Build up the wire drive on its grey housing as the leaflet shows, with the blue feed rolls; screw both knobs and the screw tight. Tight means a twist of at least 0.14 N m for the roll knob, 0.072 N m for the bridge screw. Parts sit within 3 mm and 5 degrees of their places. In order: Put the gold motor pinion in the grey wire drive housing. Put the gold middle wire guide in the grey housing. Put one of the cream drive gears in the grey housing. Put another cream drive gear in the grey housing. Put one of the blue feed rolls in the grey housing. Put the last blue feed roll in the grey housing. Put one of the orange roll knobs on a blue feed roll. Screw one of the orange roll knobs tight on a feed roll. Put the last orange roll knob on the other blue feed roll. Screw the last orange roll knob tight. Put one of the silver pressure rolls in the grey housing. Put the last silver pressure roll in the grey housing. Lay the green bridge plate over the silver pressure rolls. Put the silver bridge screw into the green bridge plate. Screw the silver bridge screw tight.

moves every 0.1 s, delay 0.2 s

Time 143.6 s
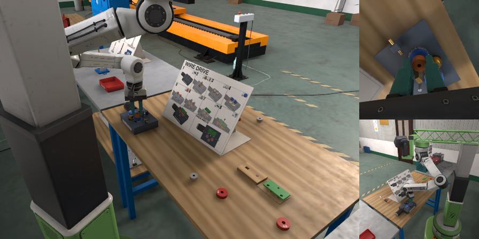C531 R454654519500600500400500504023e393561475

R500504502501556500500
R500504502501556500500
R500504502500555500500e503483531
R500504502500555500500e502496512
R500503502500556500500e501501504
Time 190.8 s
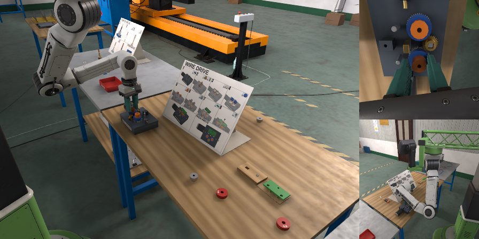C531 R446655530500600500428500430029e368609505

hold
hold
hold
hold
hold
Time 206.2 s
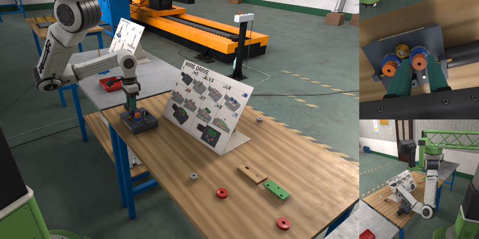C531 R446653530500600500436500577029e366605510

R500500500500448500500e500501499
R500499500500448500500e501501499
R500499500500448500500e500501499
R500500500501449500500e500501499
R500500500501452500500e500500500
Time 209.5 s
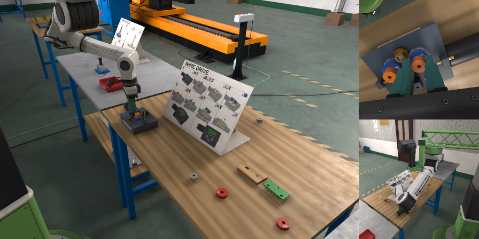C531 R446655530500600500485500599023e372567553

R500500500500555500500
R500500500501555500500
R500500500501555501500e520482514
R500500500500555501500e508496504
R500500500500555500500e501499501
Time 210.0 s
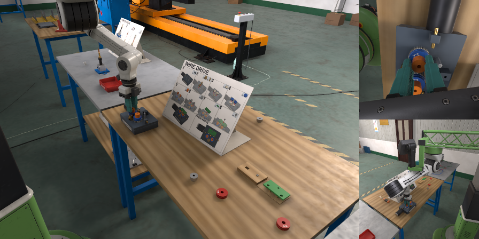C531 R446655530500600500577500564023e386551565

R500500500500555500500e501500500
R500500500500555500500e501498501
R500500500500555500500e501498501
R500500500500555500500e501500500
R500500500500555500500e496504497
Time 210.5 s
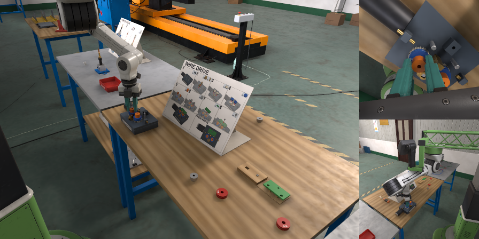C531 R446655530500600500595500468023e387550565

R500500500500555500500e495506496
R500500500500555500500e498503498
R500500500500555501500e504499502
R500500500501553501500e503499502
R500500500500544500500e501500500
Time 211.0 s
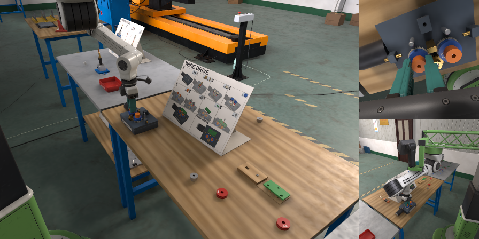C531 R446655530500600500532499405023e385551565

R500500500500533500500e500500500
R500500500500518500500
R500500500500506500500
hold
hold
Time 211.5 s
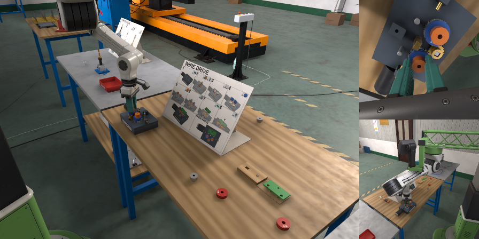C531 R446655530500600500473500404023e387550565

R500500500500500500515
R500500500500500500506
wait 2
R500497500500497500500
R500493500500491500500
R500492500500483500500e486506493
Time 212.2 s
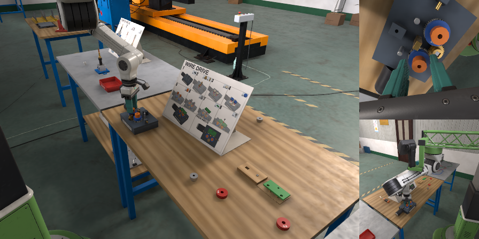C531 R446655530500600500473500404038e387550565

R500496500500474500500e481516488
R500499500501464500500
R500500500501455500500
R500500499500449500500e475533475
R500500499500447500500
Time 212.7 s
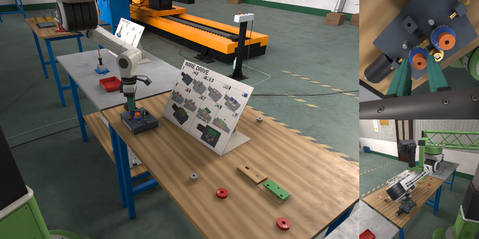C531 R446653530500600500520500402029e377559559

R500500500500447500500e478535470
R500500500501447500500
R500500500501447500500e485535467
R500500500501447500500
R500500499500447500500e491535464
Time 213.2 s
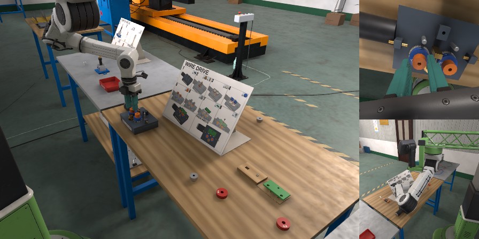C531 R446653530500600500593500462029e366577543

R500500499500447500500
R500500499500447500500e498535461
R500500500501447500500
R501500500501449500500e506532462
R500500500500454500500
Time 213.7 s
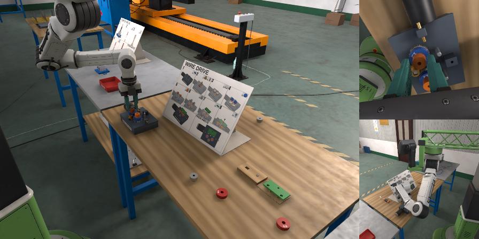C531 R446653530501600500582500557029e363596522

R500502500500463500500
R500506500500475501500e507515481
R500507500500487501500
R500504500500495500500
hold
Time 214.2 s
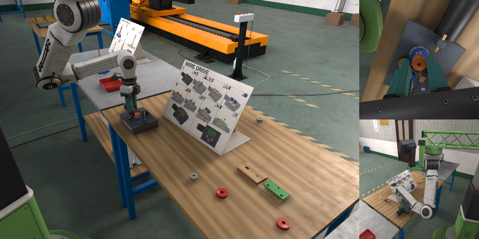C531 R446655530500600500529500596029e366606509

hold
R500500500500501500471
hold
hold
hold
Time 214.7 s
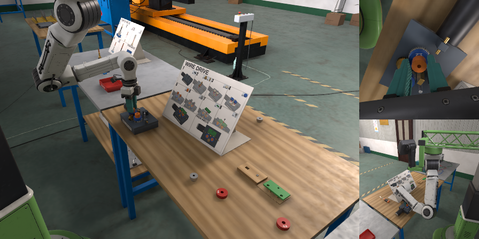C531 R446655530500600500527500596029e366606509

hold
hold
hold
hold
R500499500500513500500
R500499500500528500500e494485521
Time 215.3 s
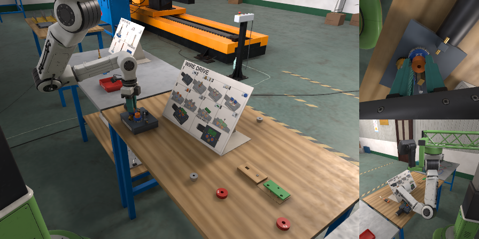C531 R446655530500600500527500596023e366606509

R500499500500541500500
R500499500500548500500e494472537
R500499500500551501500
R500499500500552501500e500469539
R500499500500552500500
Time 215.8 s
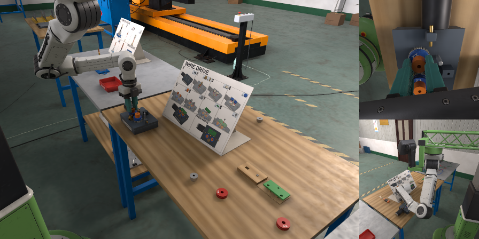C531 R446655530500600500585500553023e363593526

R500499500500552500500e506467537
R500499500500552501500
R500499500500551500500e513466534
R500499500500546500500
R500499500500540500500e514474524
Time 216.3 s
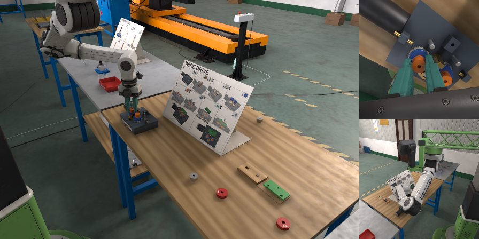C531 R446655530500600500592500461023e367575545

R500499500500533500500
R500499500500527500500
R500499500500521500500e509487511
R500499500500516501500
R499499500500509501500
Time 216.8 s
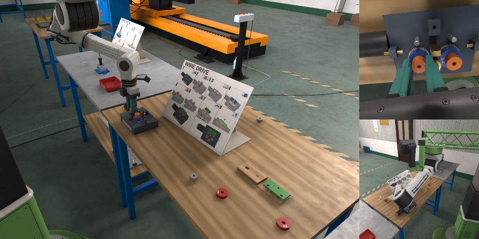C531 R446655530501600500556500417024e373565555

hold
hold
R500499500500501500515
R500499500500501500506
hold
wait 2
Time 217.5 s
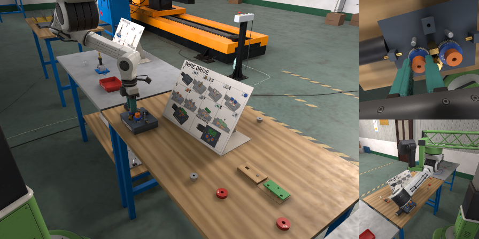C531 R446655530500600500550500413024e375563556

hold
hold
hold
R501494498500500500514
R503488495
R509488487500498500500
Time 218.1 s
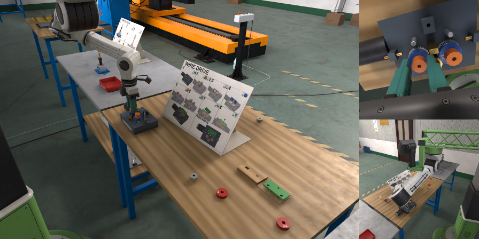C531 R446654530500600500550500413029e375563556

R517492478500496500500e516519502
R525495468500495500500e527532502
R529497460500494500500e537540501
R532498456501493500500e546545498
R534499455501493500500e550547494
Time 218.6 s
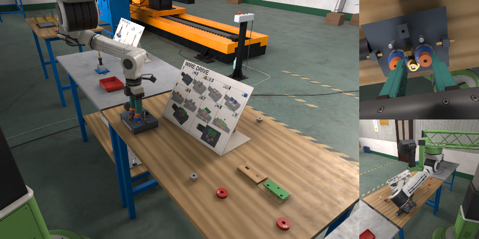C531 R456650517500600500556500417043e386574557

R534500455500493500500e552546488
R533500455500493500500e552544482
R533499455500493500500e554539478
R534499454500493500500e563527482
R534500454500493499500e571512488
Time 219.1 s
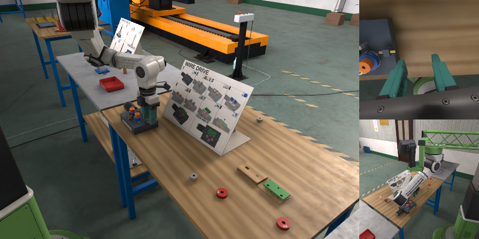C531 R472650495500600500565500424043e408594552

R533500455500493499500e574502488
R533500455500493499500e573497484
R534500455500493499500e570494479
R534500455500493499500e558501469
R534500455499493500500e551502465
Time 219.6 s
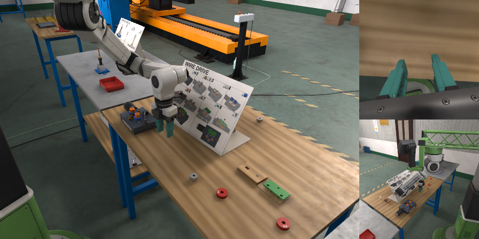C531 R489650470500600500575500433043e445600543

R534502455499493500500e548498464
R534503455500494499500e541499461
R533506456500494499500e532502459
R531509459499493499500e526502460
R526514467499493499500
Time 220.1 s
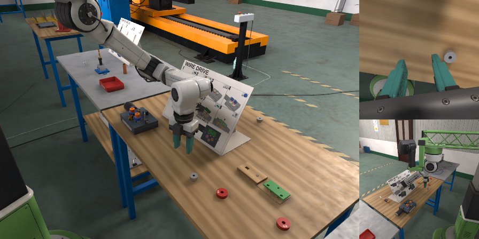C531 R509652443499600501583501444043e476600519

R520517476500493498500
R512516487500495498500
R505514496499497499500
R502508501
R501503501
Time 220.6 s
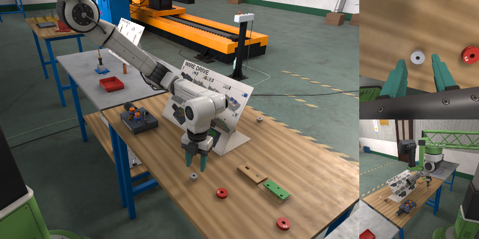C531 R517659432500600500588500453043e481602507

hold
hold
R498503499
R496507498501501500500
R495509498
R496510498
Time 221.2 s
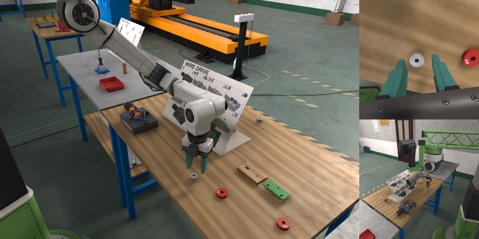C531 R517661432500600500589500454043e480603507

R497512498
R499512499
R500509500
R500505500
R500502500
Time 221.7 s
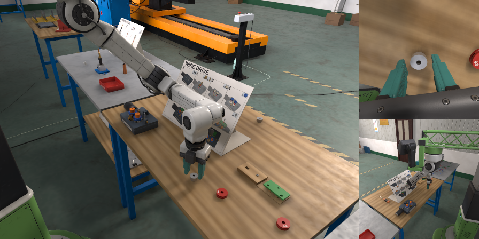C531 R515667431500600501588500453043e478605505

hold
R500500500500500500460
R500500500500500500460
R500500500499500500460
hold
R500499500500500500463
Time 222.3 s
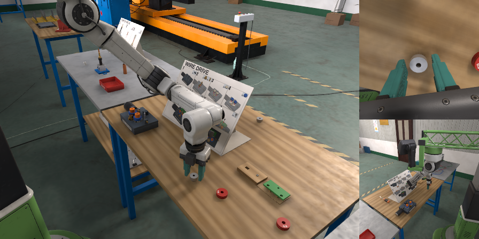C531 R515668431500600500588500453037e478605506

hold
hold
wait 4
R500492501
R500484503
R501476512
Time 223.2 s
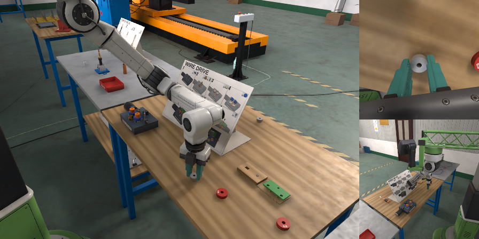C531 R515668431500600500588500453028e478605506

R502472522
R503472535
R503476545
R502480551
R499484553
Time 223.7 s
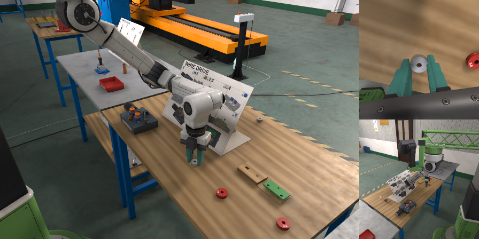C531 R516655443501600500588499453028e476601518

R496487554
R493490554500499501500
R489492554
R485494553
R482495552
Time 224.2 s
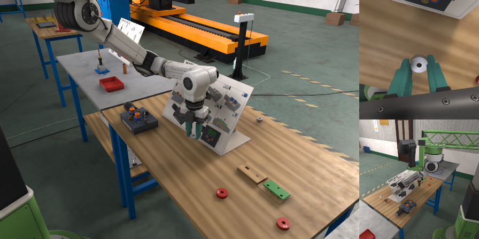C531 R515648472500600499589500454028e461596539

R478496551
R473497549
R470498547
R466499544
R463499541
